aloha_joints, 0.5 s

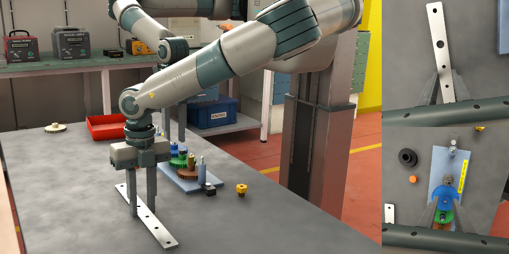R joints 92 10 -111 110 -96 70 11, 475 33 885, 0 0 -100, -100 0 0, 36. L joints 88 35 -117 84 91 -62 -41, 665 259 812, 1 0 -100, -100 0 -1, 32. Torso joints 745. Base. Camera 959 1064 1286, -44 -84 -30, -89 46 0
[1.536, 0.605, -2.042, 1.459, 1.586, -1.076, -0.710, 0.25, 1.605, 0.175, -1.934, 1.928, -1.673, 1.225, 0.192, 0.28, 0.745, 0.000, 0.000, 0.000]

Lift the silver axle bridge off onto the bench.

[1.538, 0.606, -2.041, 1.462, 1.587, -1.078, -0.709, 0.00, 1.585, 0.165, -1.961, 1.907, -1.694, 1.202, 0.191, 0.28, 0.744, 0.000, 0.000, 0.000]
